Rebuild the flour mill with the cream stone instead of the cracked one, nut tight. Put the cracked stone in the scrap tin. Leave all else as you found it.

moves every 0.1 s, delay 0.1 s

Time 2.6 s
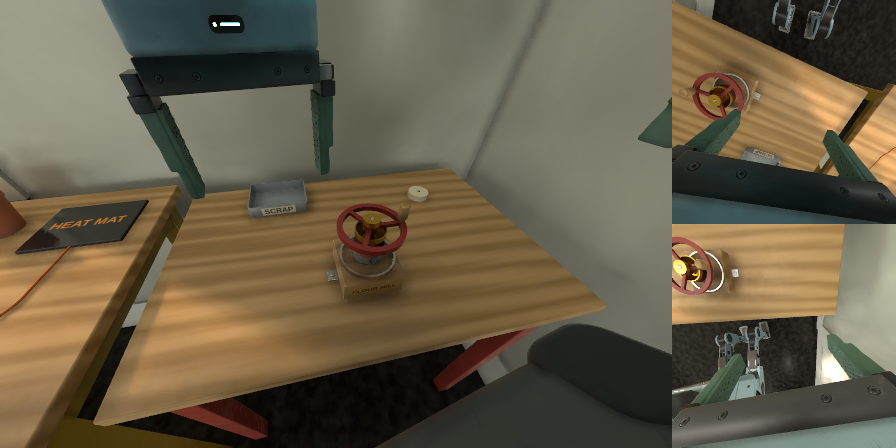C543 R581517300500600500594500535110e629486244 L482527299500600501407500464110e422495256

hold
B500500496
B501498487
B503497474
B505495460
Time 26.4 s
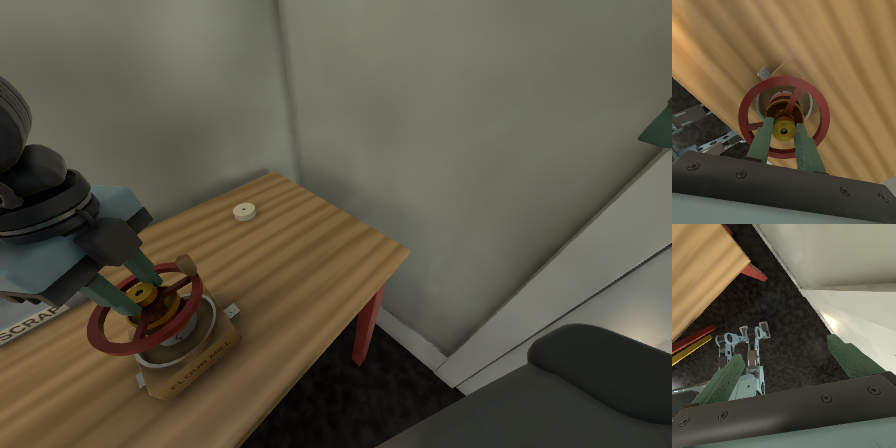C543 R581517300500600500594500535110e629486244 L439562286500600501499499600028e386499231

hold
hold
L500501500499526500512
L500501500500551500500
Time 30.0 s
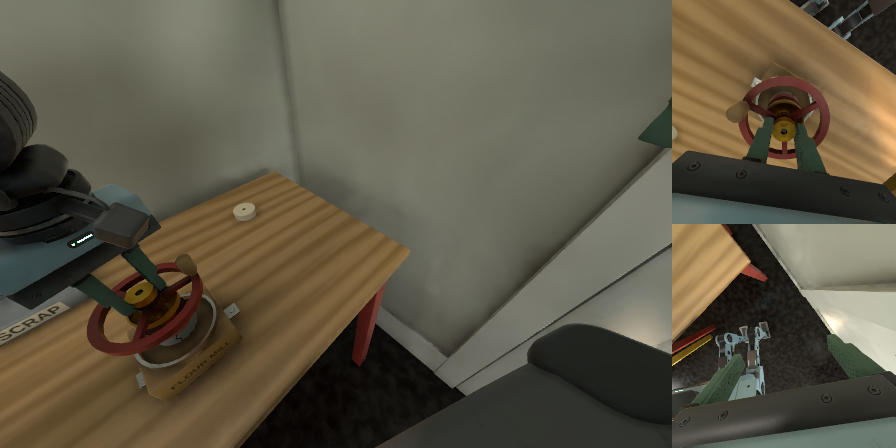C543 R581517300500600500594499535110e629486244 L439562286500600500464500407029e382516236

L501500500500445500500
L501500500499442500500
L501500500500440500500
L501500500500440500500
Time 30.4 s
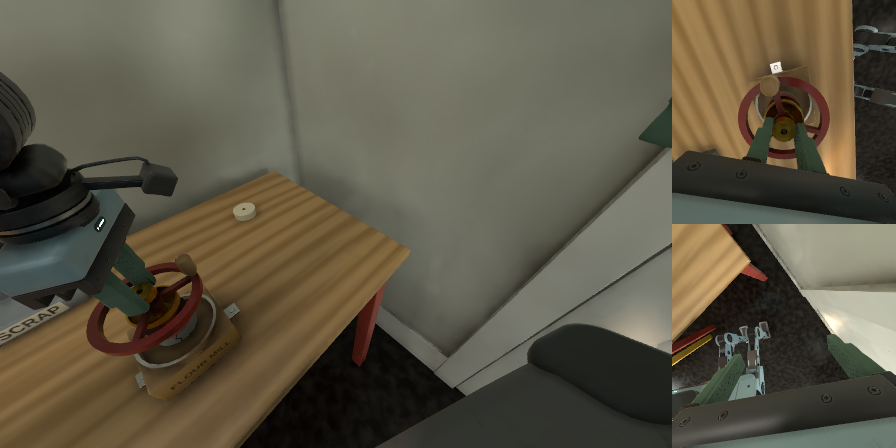C543 R581517300500600500594499535110e629486244 L439562286500600500545500411029e382513235

L501500500499440500500e503488497
L501500500499440500500
L501500500500439500500
L501500500500439501500e504487496
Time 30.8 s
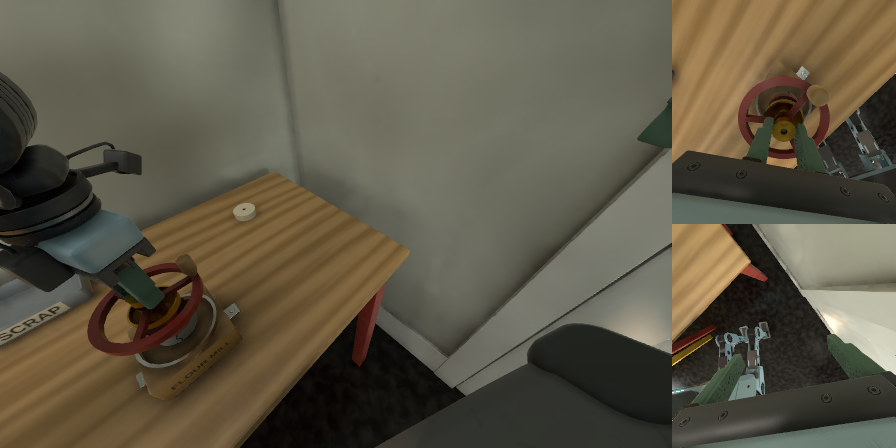C543 R581517301500600500594499535110e629486244 L439563287500600500598500479029e383509234

L501500500500440500500
L501500500500440500500
L500499500499440500500e506486496
L500498500499440500500
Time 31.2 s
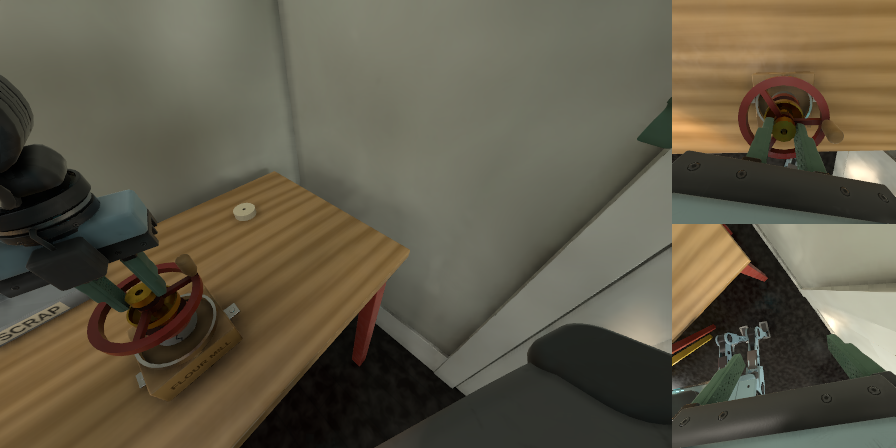C543 R581517301500600500594500535110e629486244 L439562287500600501577500563029e385504232

L500497500500439501500
L500498500500440501500
L500499500500458500500
L500499500500482500500
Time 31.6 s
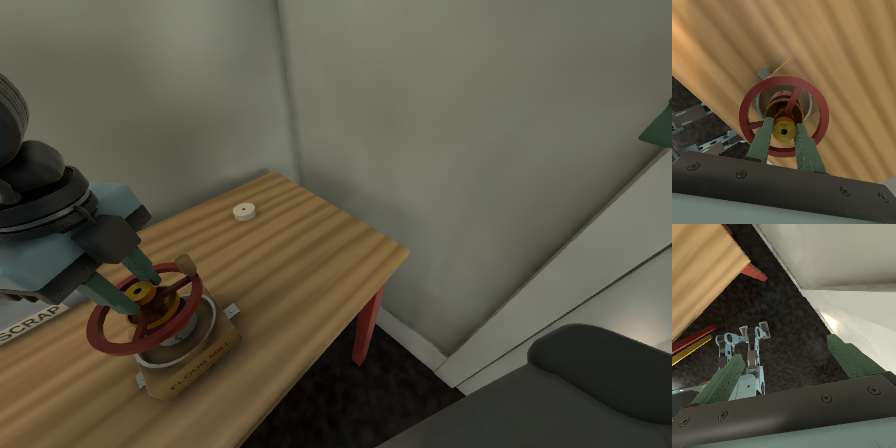C543 R581517300500600500594500535110e629486244 L439561286500600500499500600029e387498230

hold
hold
L500491500500500500500
L499483501e497504500
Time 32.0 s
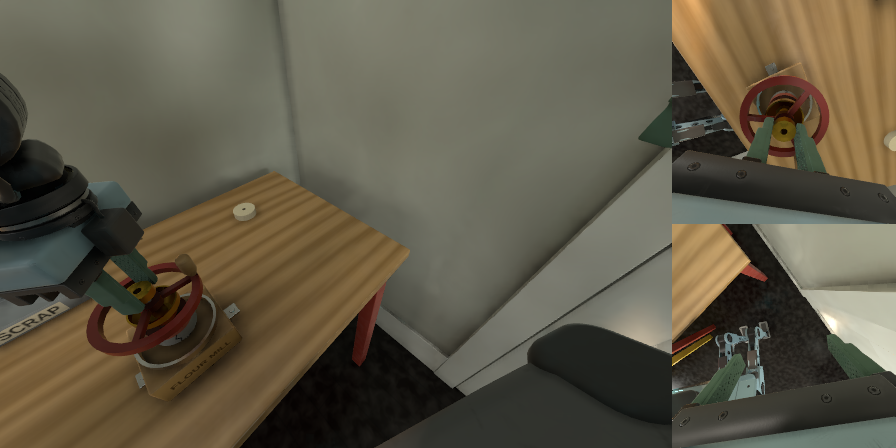C543 R581517300500600500594500535110e629486244 L439561286500600500483500599029e388497230

L492483506500504500500e493511502
L483489513500508500500e491517504
L476495518500512500500e491522507
L474501520500515500500e491523507
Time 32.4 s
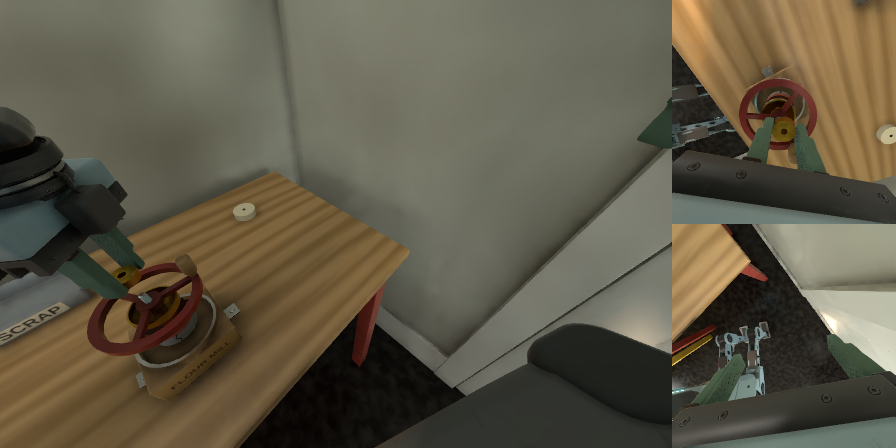C543 R581517301500600500594500535110e629486244 L436555289500600500489500599029e385501231

L474507520500516500500e494517505
L474511520500517500500
L475515519501517500500
L477518518501517500500
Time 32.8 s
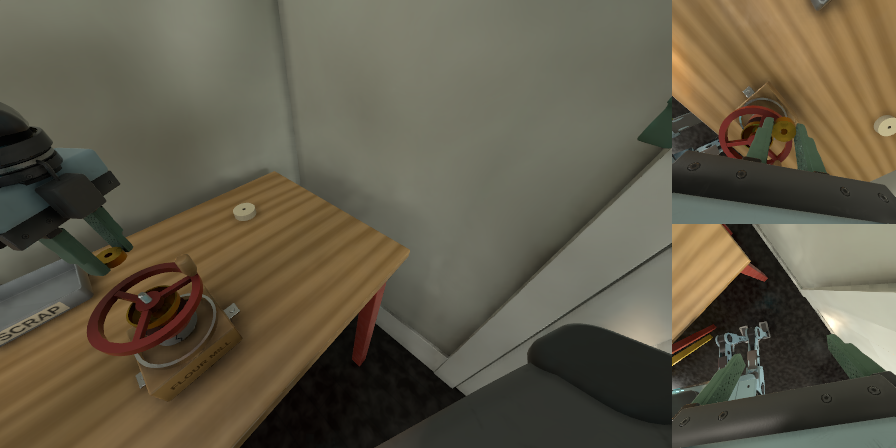C543 R581517300500600500594500535110e629486244 L424557298500600499512501599029e383509233

L480522516501517500500
L482525514500516501500
L485528511500516501500
L488530509501517500500
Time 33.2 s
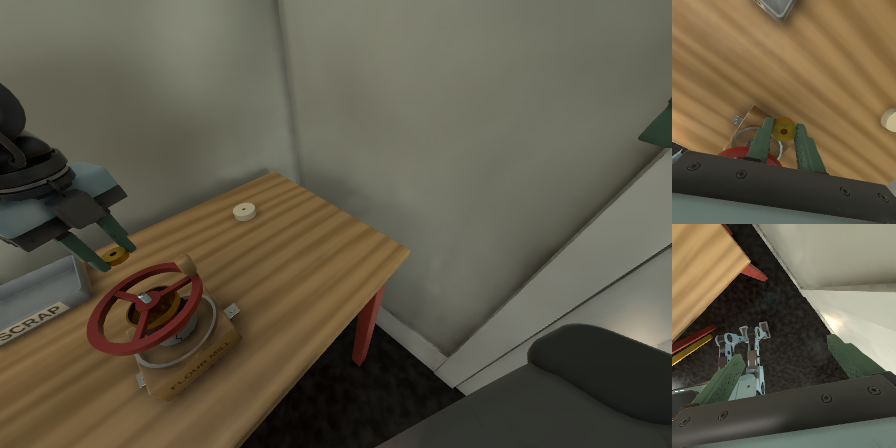C543 R581517300500600500594500535110e629486244 L415567304500600500536500593029e381515236

L491532507501517500500
L493532505500516500500
L496532503500513500500e499514504
L498530502501509500500e499512503
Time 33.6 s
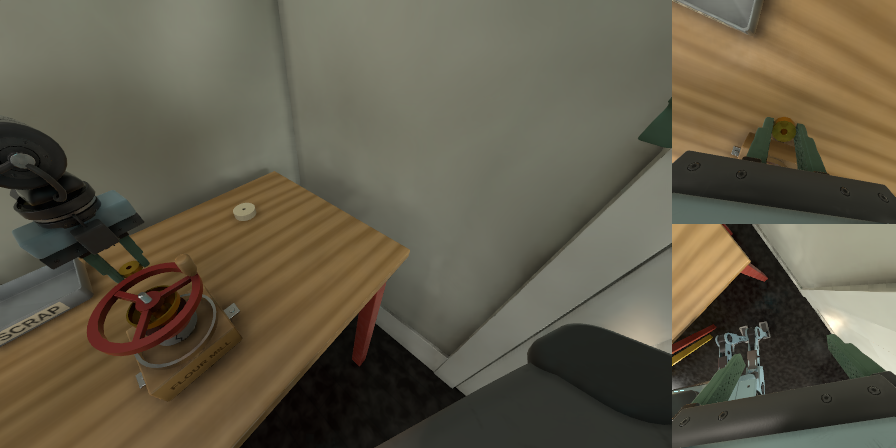C543 R581517300500600500594500535110e629486244 L411580308500600500558500581029e380523237

L499529501501505500500e499510502
L500527500e499512503
L500522500e500510502
L500515500
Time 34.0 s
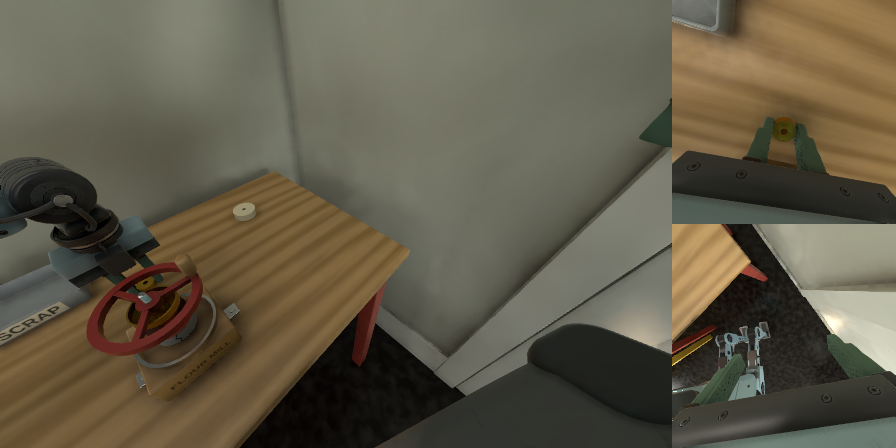C543 R581517300500600500594499535110e629486244 L410593308500600501565500576029e380528238

L500508500
L500505500
L500503500
hold
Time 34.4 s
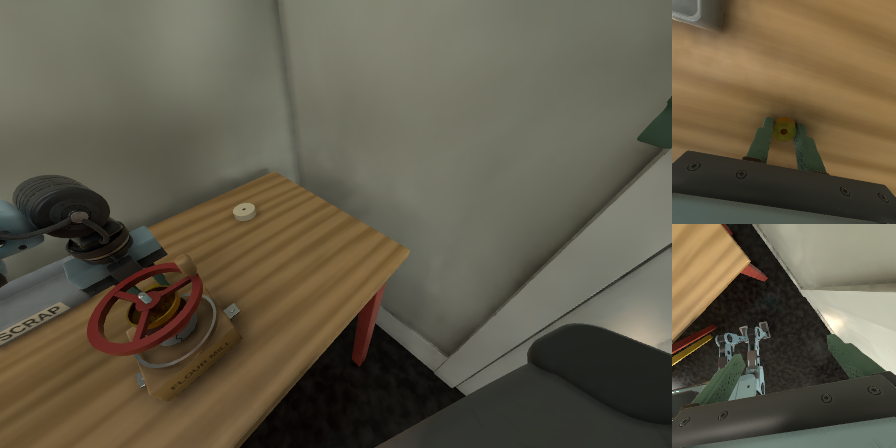C543 R581517301500600500594500535110e629486244 L410598308500600501565500576029e380530239

hold
L500500500499500500515
hold
hold
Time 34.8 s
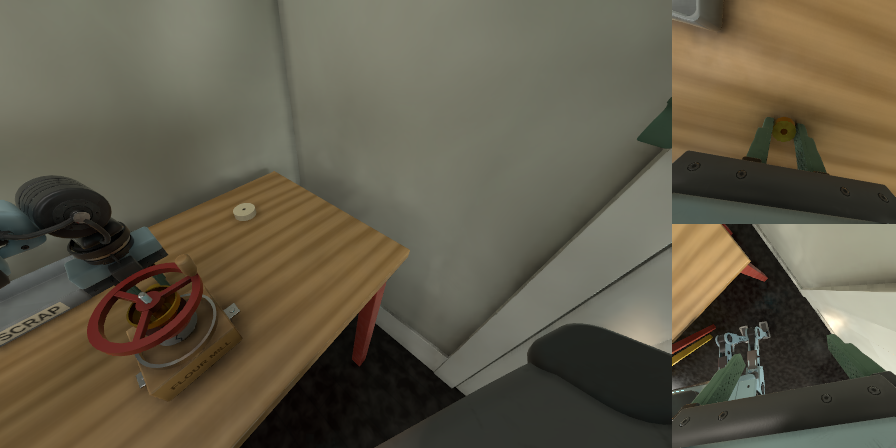C543 R581517301500600500594500535110e629486244 L410598308500600500565500576035e380530239

hold
L500497500
L500491500
L501481500501503500500
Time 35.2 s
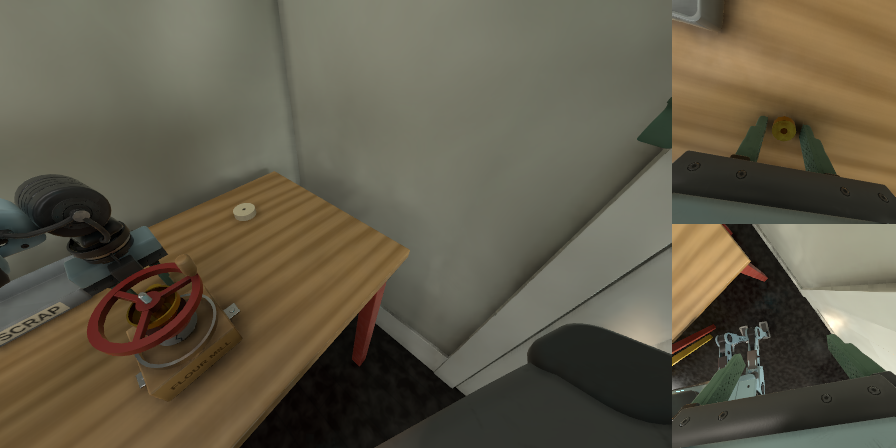C543 R581517300500600500594500535110e629486244 L410598308500600500565500576044e380530239

L501469499501508500500
L502459497500513500540
L504454496500519500540
L507452494500523500537
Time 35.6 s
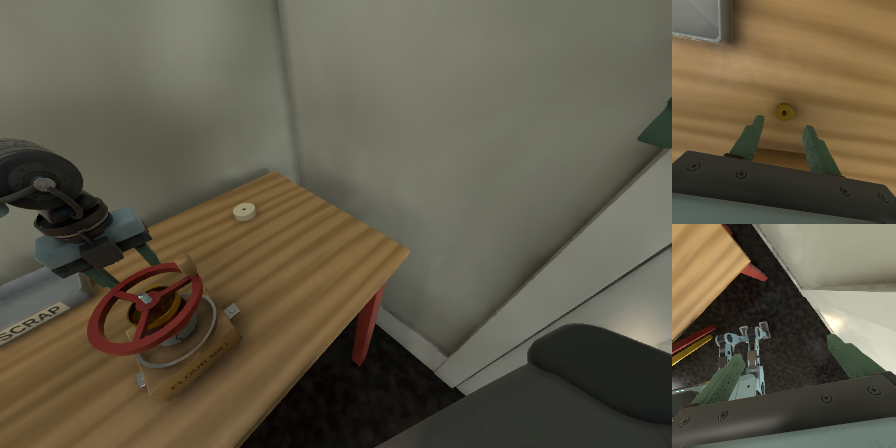C543 R581517300500600500594500535110e629486244 L411583307500600501575500566059e380525237

L511452491499524500500e504478496
L515455487499524500500e504478495
L520459483500524500500
L525465478500524500500
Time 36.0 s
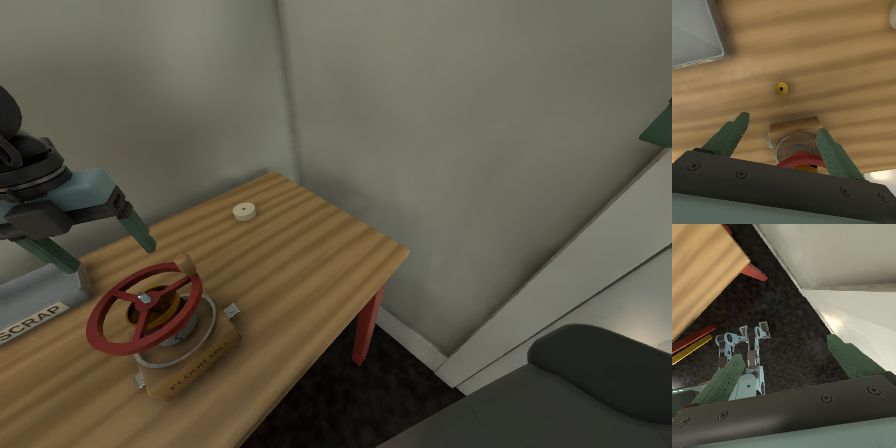C543 R581517300500600500594500535110e628486244 L416563303500600500594500535089e381516235

L529475473499524500500
L530489472499524500500
L528504474500524500500
L521515481500521499500
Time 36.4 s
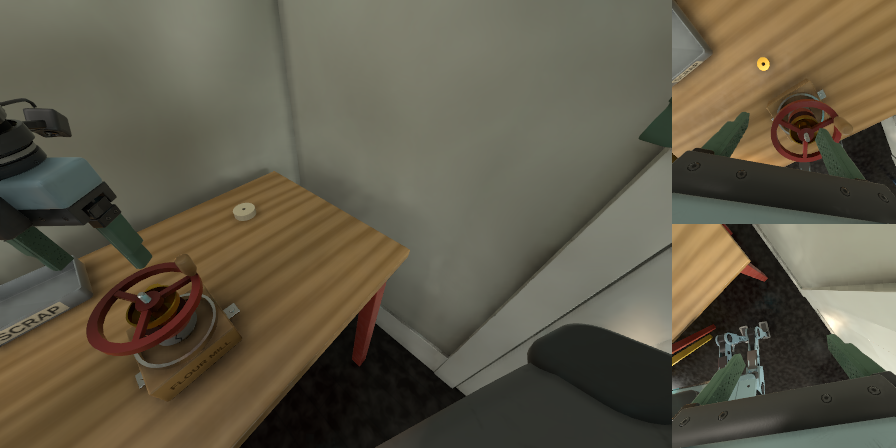C543 R581517300500600500594500535110e628486244 L428554292499600500600501499089e381512233

L512520489499516499500e498506501
L505517496499510500500
L502510499500504500500
L501505500
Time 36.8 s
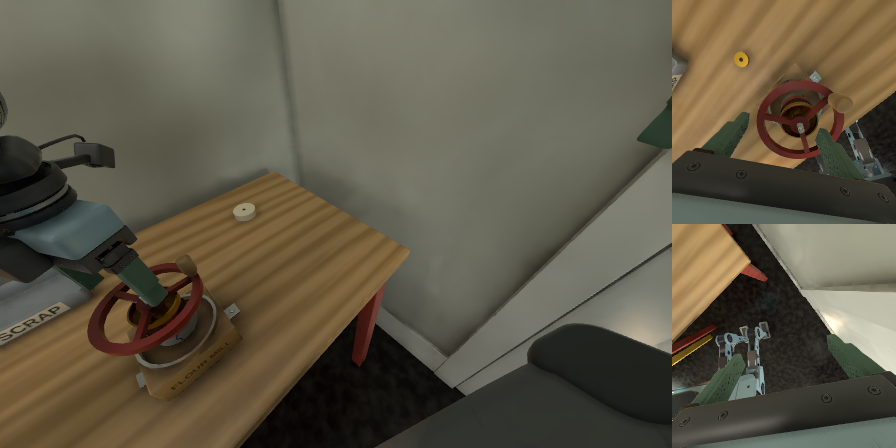C543 R581517301500600500594500535110e629486244 L433562288499600500598501478089e380514233

hold
hold
hold
L498508500
L497514500
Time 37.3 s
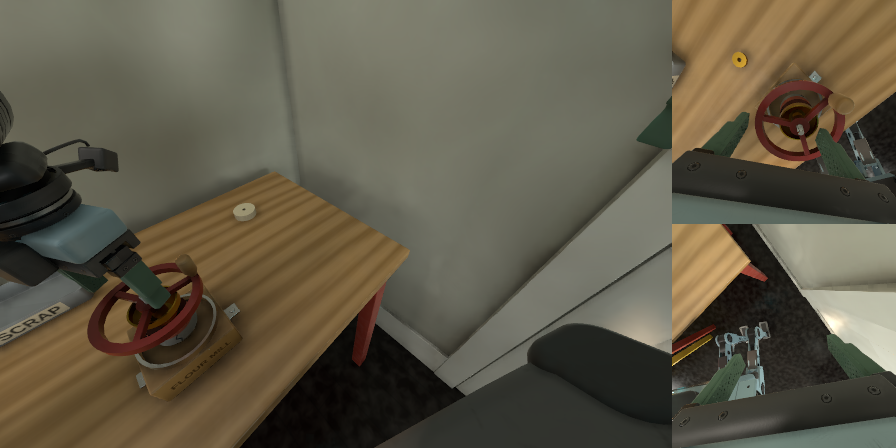C543 R581517301500600500594500535110e629486244 L433562288500600500598500478089e380515233

L498512500
L500505500
hold
hold
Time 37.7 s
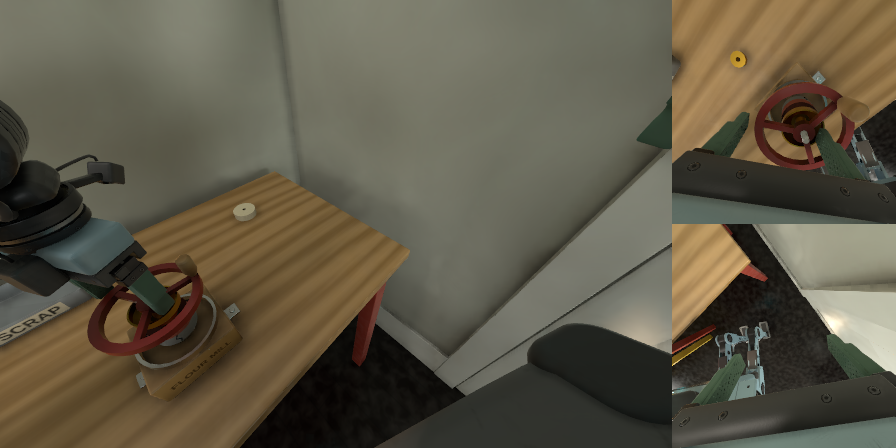C543 R581517301500600500594500535110e629486244 L433567288500600500598500478089e379517233

L500500500500500500471
hold
hold
hold
